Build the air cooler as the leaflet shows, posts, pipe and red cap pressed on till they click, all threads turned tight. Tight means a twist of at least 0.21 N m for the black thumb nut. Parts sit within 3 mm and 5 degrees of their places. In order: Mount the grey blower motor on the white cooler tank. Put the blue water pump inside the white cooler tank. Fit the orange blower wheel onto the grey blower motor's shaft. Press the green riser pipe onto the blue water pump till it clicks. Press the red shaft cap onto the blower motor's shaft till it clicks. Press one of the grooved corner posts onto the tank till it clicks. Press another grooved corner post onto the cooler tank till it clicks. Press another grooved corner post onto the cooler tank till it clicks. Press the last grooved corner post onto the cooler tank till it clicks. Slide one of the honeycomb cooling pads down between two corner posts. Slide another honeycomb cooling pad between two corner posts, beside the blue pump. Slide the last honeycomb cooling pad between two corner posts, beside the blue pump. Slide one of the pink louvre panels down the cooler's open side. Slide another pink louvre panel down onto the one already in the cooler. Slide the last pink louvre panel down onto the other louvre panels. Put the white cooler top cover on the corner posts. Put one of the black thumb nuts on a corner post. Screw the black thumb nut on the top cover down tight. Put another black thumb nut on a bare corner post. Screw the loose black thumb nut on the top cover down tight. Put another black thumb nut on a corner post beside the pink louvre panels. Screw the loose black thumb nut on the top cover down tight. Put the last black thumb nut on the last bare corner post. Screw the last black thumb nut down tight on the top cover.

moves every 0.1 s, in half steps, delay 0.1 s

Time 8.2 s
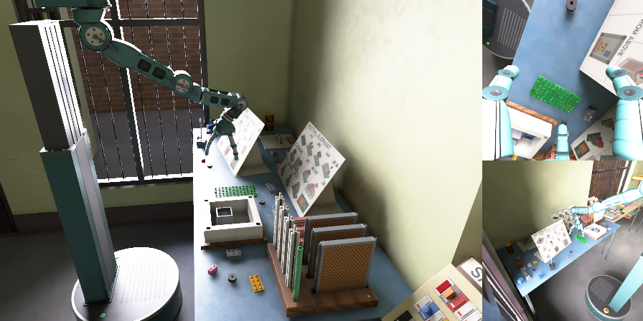C526 R480660597500600500599500516148t500416653i573542653m427542653e439577583

hold
R503500501500512500500t500506500i495497500m505497500
R506498501500528500500t500512500i490494500m510494500
R507496500500544500500t500511500i490494500m510494500
R507494500500554500500t500509500i491495500m509495500
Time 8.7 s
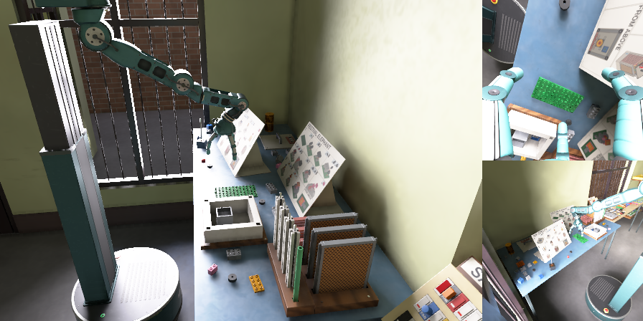C526 R481659597500600500600500498130t500427653i563537653m437537653e440576582

R508490502500560500500t500506500i491495500m509495500
R510486501500560500500t500505500i491495500m509495500
R510482501500560500500t500505500i491495500m509495500
R508480502502560499500t500507500i491495500m509495500
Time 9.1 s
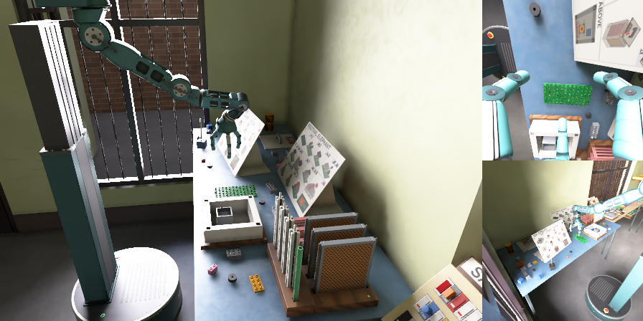C526 R483657598500600499590500457109t500434653i553531653m447531653e437582578

R508476502502560499500t500508500i491495500m509495500
R510474501500560500500t500508500i490494500m510494500
R510468501500560500500t500508500i490494500m510494500
R510466501500560500500t500508500i490494500m510494500
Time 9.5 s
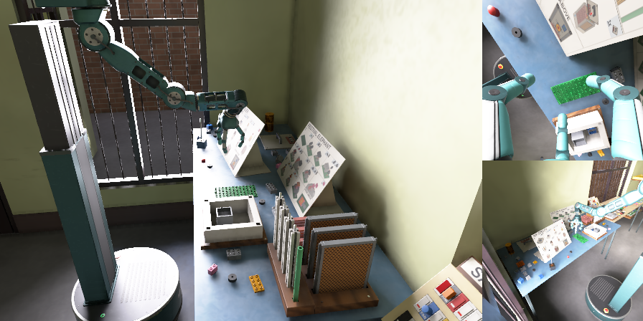C526 R485651598500600500564500423085t500444653i542524653m458524653e432589574

R508462502500560500500t500508500i489494500m511494500
R508458502500560500500t500509500i489494500m511494500
R508454502500560500500t500512500i489494500m511494500
R510452501500560500500t500512500i489493500m511493500
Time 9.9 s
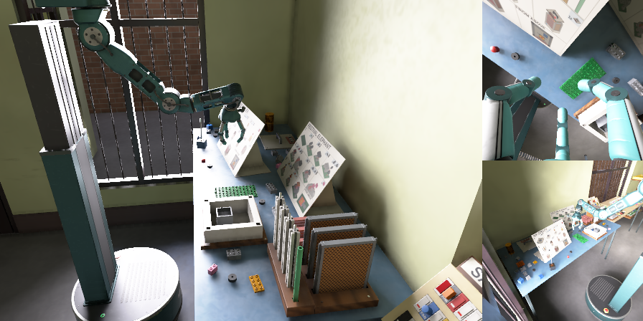C526 R487642598500600500525500403058t500455653i529517653m471517653e427593572

R508448502500560500500t500513499i495497499m505497499
R510444501500560500500t500513499i495497499m505497499
R508442502500560500500i499499500m501499500
R508440502500558500500t500512496i482489492m518489492
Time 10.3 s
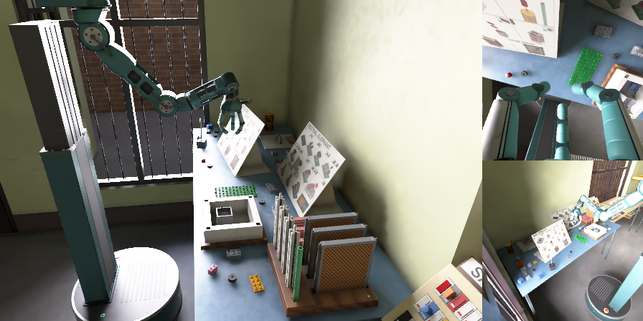C526 R489631599500600500483500401037t500471652i522513652m478513652e425595572

R507452503500544500500t500501500i499499500m501499500
R504476502t500503499i496497498m504497498
Rt500517494i483490490m517490490
R500500500500500500500t500499501i505503502m495503502
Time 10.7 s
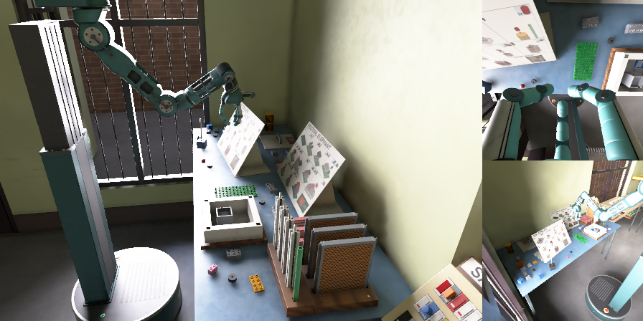C526 R490625599500600500464500407015t500480650i512507648m488507648e425595573

Rt500500501i500500501m500500501
Rt500491504i513508506m487508506
B501500503
B504500511
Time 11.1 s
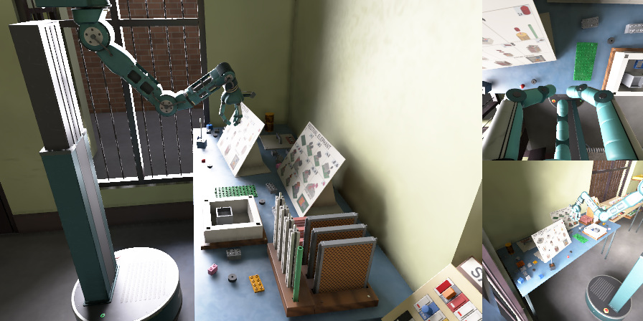C526 R490625599500600500464500407027t500477652i518510651m482510651e425595573

Rt500499501 B507500523
B511500535
R502502503 B515501545
B518501554
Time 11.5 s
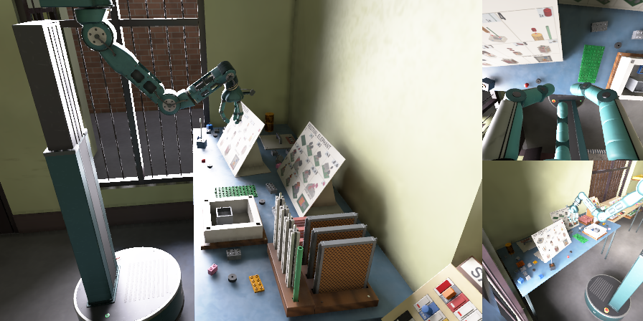C526 R490625612500600500472500404031t500476653i521512652m480512652e428595580

R501502504 B520501562
B523501569
B525502576
B526502581
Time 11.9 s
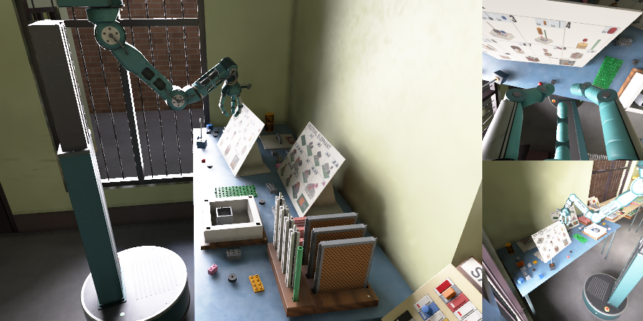C526 R486625641500600500492500400031t500476653i521512652m479512652e431595597

B527502583
B527502582
B527502582
B526502580
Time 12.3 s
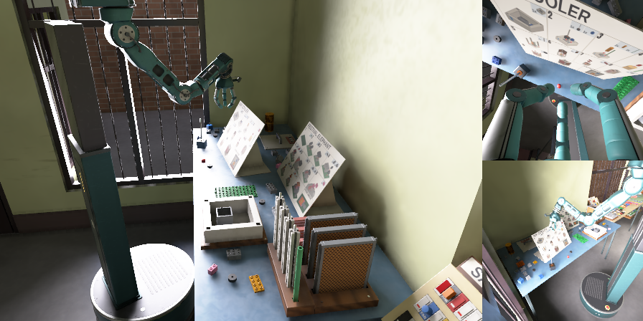C526 R475625674500600500516500401031t500476653i521512652m479512652e431595618

B525502576
B523502570
B521502562
B518501554
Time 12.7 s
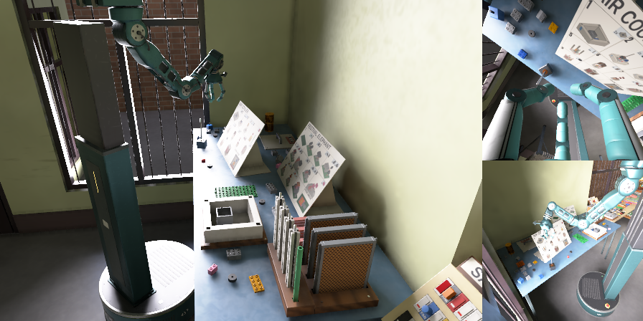C526 R458625700500600500536500407031t500476653i521512652m479512652e427595636

B515501544
R501498497 B511501535
B508501524
B504501513
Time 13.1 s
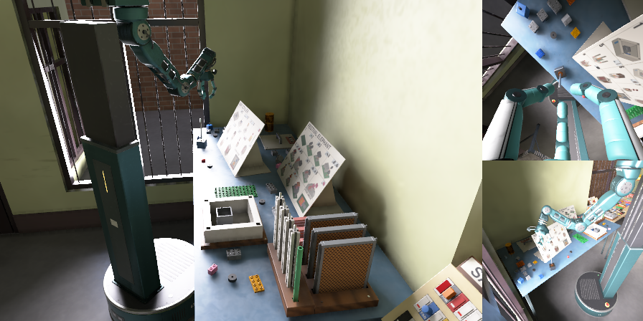C526 R448625711500600500545500411031t500476653i521512652m479512652e423595645

R502498496
hold
hold
hold
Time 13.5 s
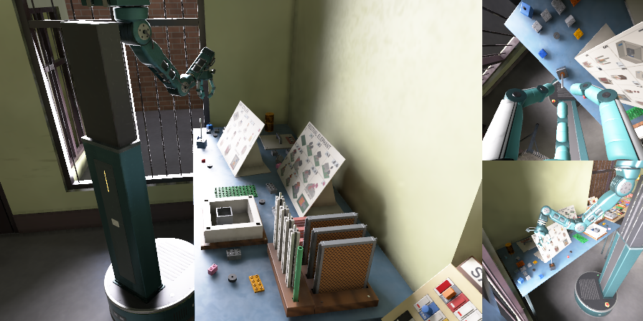C526 R447625711500600500546500411031t500476653i521512652m479512652e423595645

hold
R499504498500498500500
R493520490500492500500
R486540478500484500500
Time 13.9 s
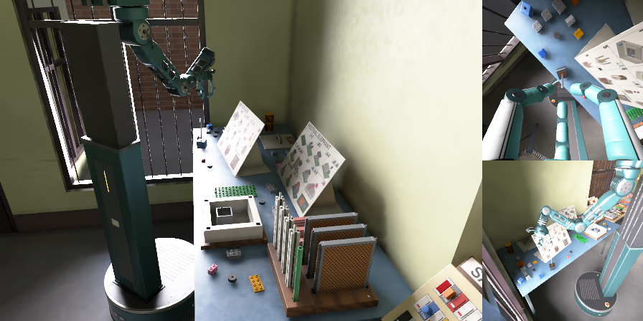C526 R447626711500600500548500412031t500476653i521512652m479512652e423596644

R477558469500476500500
R476566463500472500500
R476566463498472501500
R478562467498474501500
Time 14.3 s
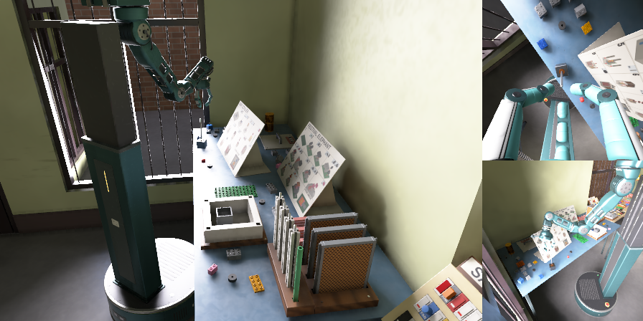C526 R442639704500600500563500423031t500476653i521512652m479512652e419601638

R486554478500482500500
R495546489
R499528496500498500500
hold
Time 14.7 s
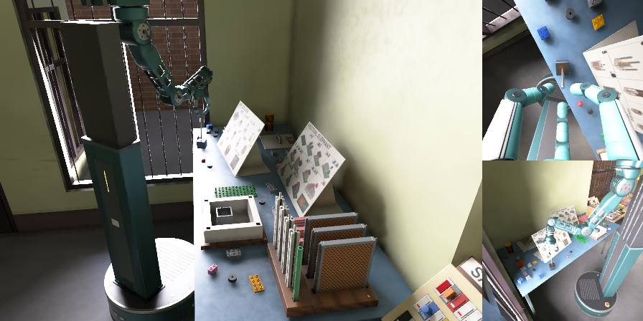C526 R440648701500600500569500428031t500476653i521512652m479512652e417604634

hold
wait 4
R500524500500494500500
R500548500500490500500
R500562500500492500500
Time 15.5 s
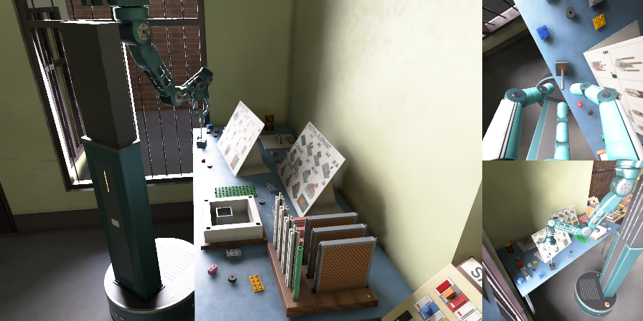C526 R440651701500600500571500430031t500476653i521512652m479512652e417604634

R500562500500496500500
R500556500
R500544500
R500532500
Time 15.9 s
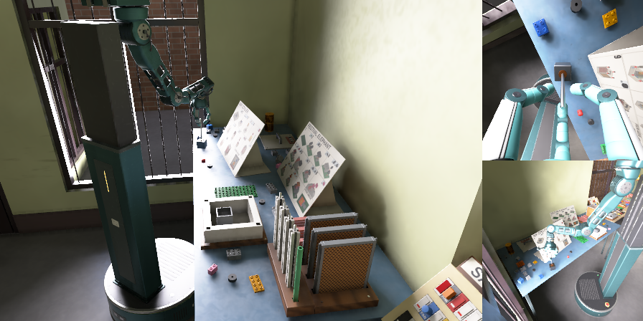C526 R440664701500600499573500432031t500476653i521512652m479512652e417604634

R500524500
R500514500
R500504500
hold
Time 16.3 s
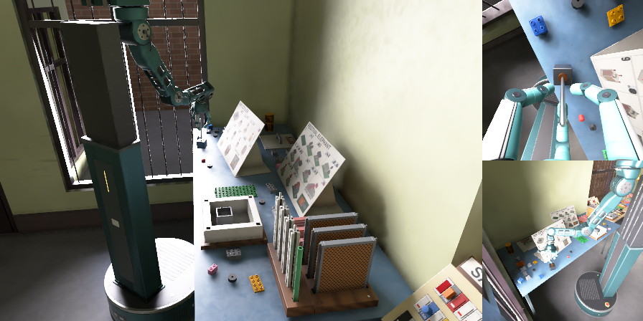C526 R440668701500600500573500432031t500476653i521512652m479512652e417604634

hold
Rt500503500i498499500m502499500
Rt500505500i496498500m504498500
Rt500505500
Rt500505500i496498500m504498500
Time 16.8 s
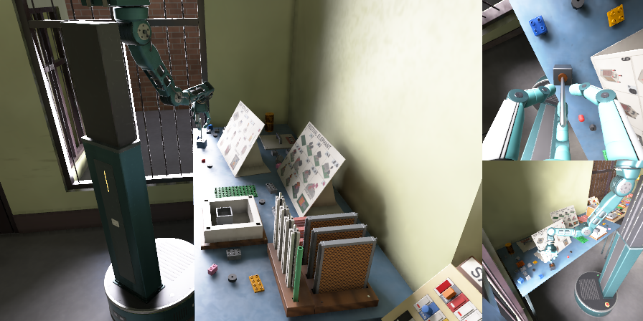C526 R440668701500600500573500432024t500480653i518510652m482510652e417604634

Rt500505500i496498500m504498500
Rt500505500i496498500m504498500
Rt500505500i496498500m504498500
Rt500505500i496498500m504498500
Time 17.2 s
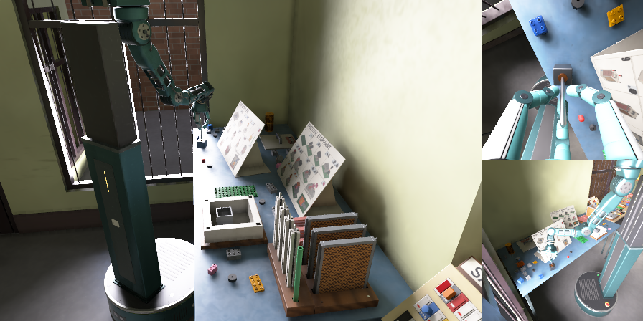C526 R440668701500600500573500432014t500486653i514508652m486508652e417604634

Rt500505500i496498500m504498500
Rt500505500i496498500m504498500
Rt500501500i496498500m504498500
Ri496497500m501500500
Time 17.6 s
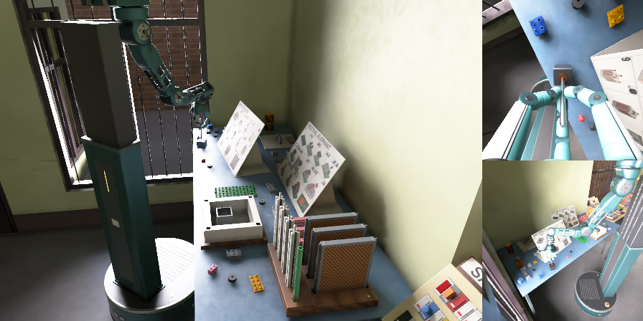C526 R440668701500600500573500432006t500490653i510506653m490506653e417604634

Rt500508496i492495495m508495495
Rt500521488i479488484m522487484
Rt500529481i470482473m532482473
Rt500523485i475486480m526485479
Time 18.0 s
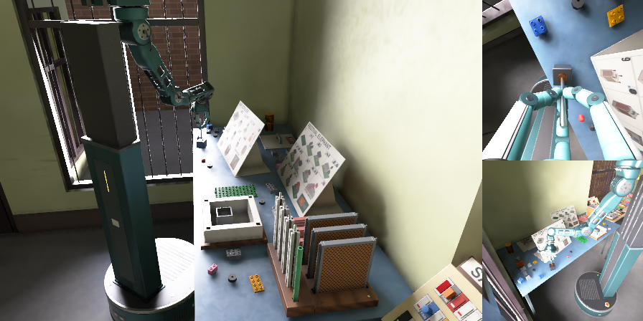C526 R440668701500600500573500432001t500492652i508504652m491505652e417604634

Rt500522486m527484479
Ri475485480m527484478
Rt500522485i474485479m528483477
Rt500523485i474485478
Rt500524484i473484477m529483475
R500494500i472484476m530482474
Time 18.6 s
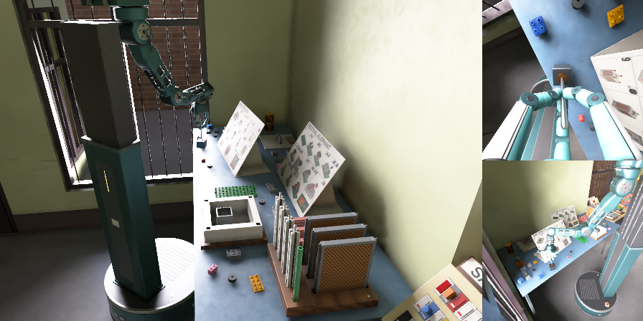C526 R440668701500600500573500432001t500493652i508504651m491505652e417604634

R500466500t500525483
R502432499t500526482i470483473m532481471
R508406490500504500500t500529479i467481469m535479467
R518398476500512500500m535479467
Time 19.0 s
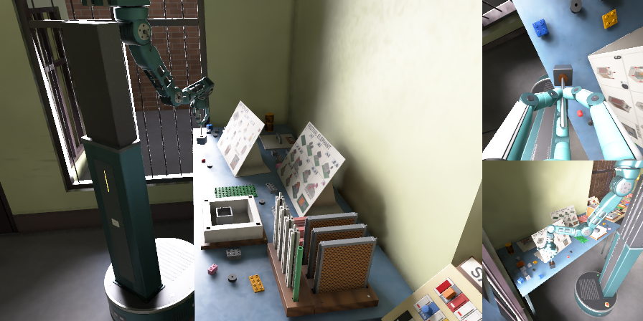C526 R441657700500600500573500431001t500493652i507504651m491505652e417604633

R536414453500524500500
R552440430500534500500t500528480
R560470413498540501500
R561488407498544501500
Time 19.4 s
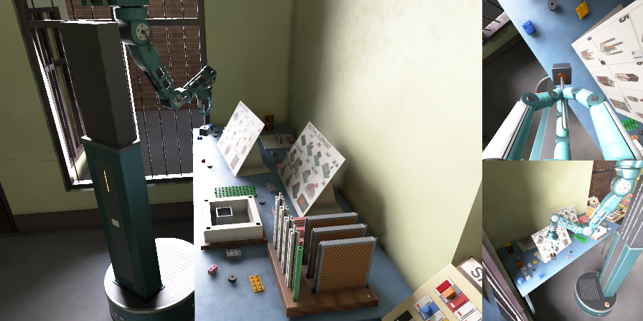C526 R450644687500600500556500417000t500494652i508504651m491505652e418607626

R559498404498546501500
R556498403499548498500
R553498403499548498500
R553498403497550499500
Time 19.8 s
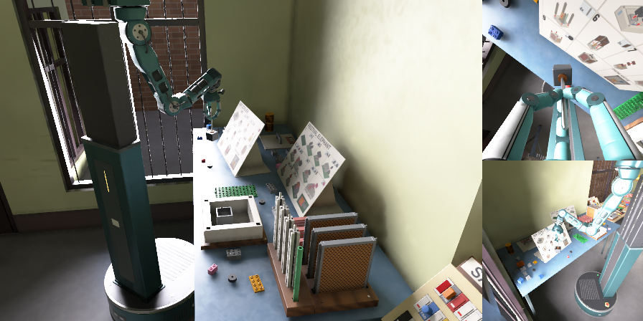C526 R462644667500600500525500403000t500494652i507504651m491505652e416610615

R552496401497550499500
R550496398497550499500
R547498397497550499500
R544498397500552500500
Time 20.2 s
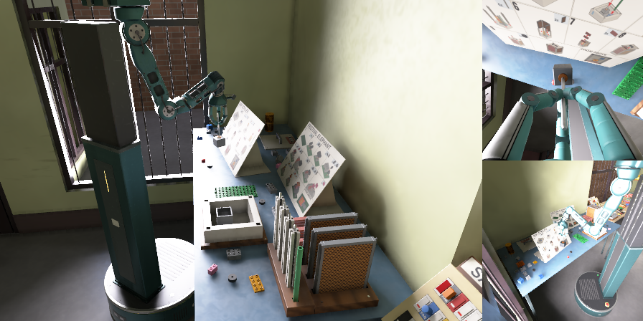C526 R472643646499600499489499401000t500494652i507504651m491505652e415612607

R542496396500552500500t499527480i466482469m535479466
R539496395497552499500i466482469
R539496395497550499500t499527481i466482469
R536498395497550499500t499527481i466482469
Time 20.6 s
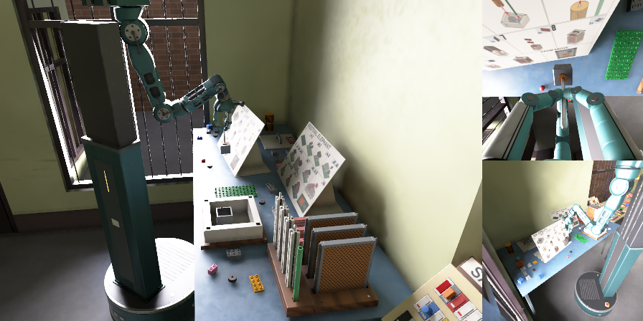C526 R481643624498600500453499412000t500494652i507504651m491505652e414613601

R533496394497550499500t499527481i466482469
R530496392497550499500t499527481i466483469
R527496391498548501500t499527481i466483469
R524496391498546501500t499527481i466483469
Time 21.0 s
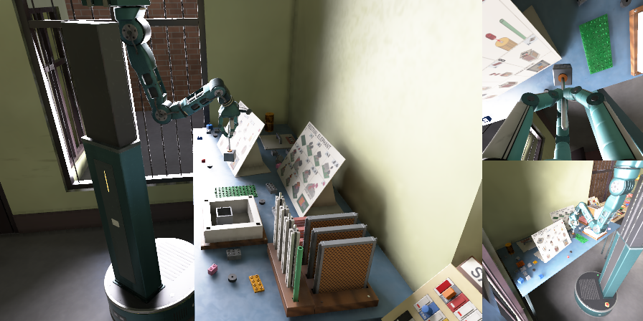C526 R487643602498600500425498434000t500494652i507504651m491505652e415612597

R521496390497544499500t499527481i466483469
R517498388497544499500t499527481i466483469
R515496387499544498500t499527481i466483469
R510496388500542500500t499527481i466483469
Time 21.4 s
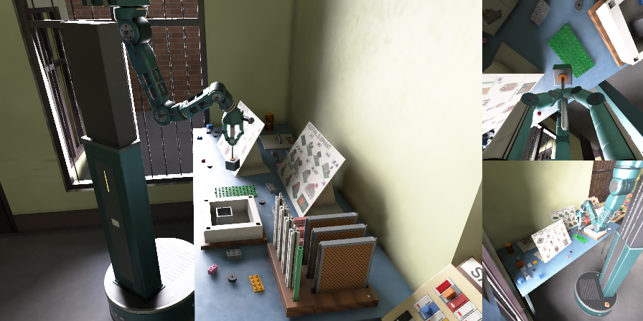C526 R491643579498600501408498461000t500494652i507504651m491505652e418611591

R506496389498540501500t499527481i466483469
R504496390498540501500t499527481i466483469
R498496388497540499500t499526481i466483469
R494496389497538499500t499526481i466483469
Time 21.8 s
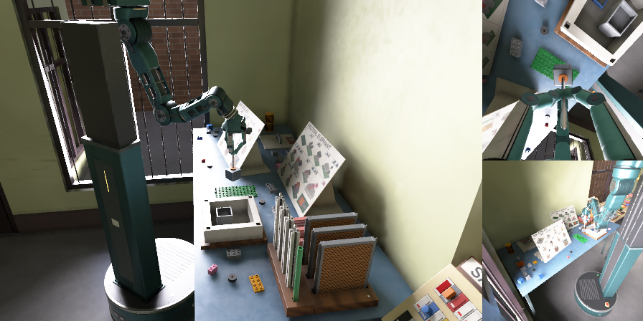C526 R492643555497600502401498489000t500494652i507504651m491505652e422609583

R491496388497536499500t499526481i466483469m536479465
R487496389500536500500t499526481i466483469
R482496390500536500500t499526481i466484469
R479494392498534501500t499526481i466484469
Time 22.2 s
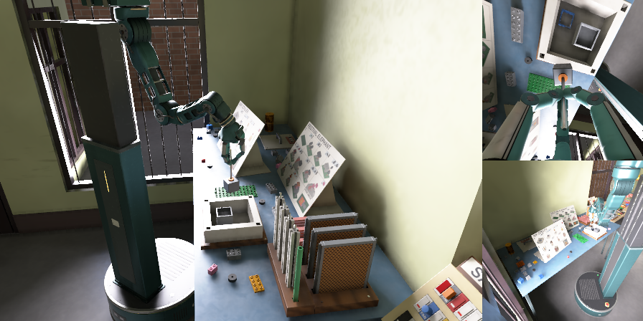C526 R489643532498600502401497515000t500494651i508504651m491505652e425605574

R477494396498532501500t499526481i466484468
R475498404497528499500t499526481i466484469
R478508426497522499500t499526481i466484469
R484516451498514501500t499526481i466484469
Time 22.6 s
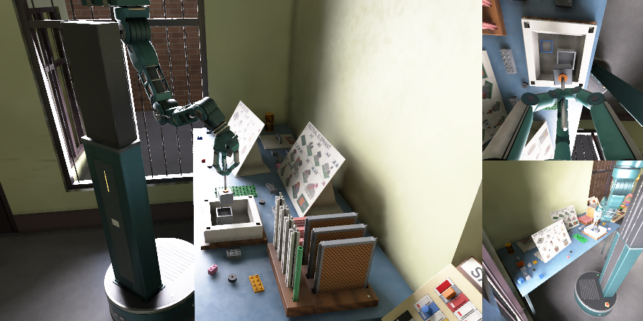C526 R484643513498600502406497535000t500494651i507504651m491505652e425601565

R492512477500508500500t499526481i466484469
Rt499526481i466484469
R501498502t499526481i466484469
Rt499526481i466484469
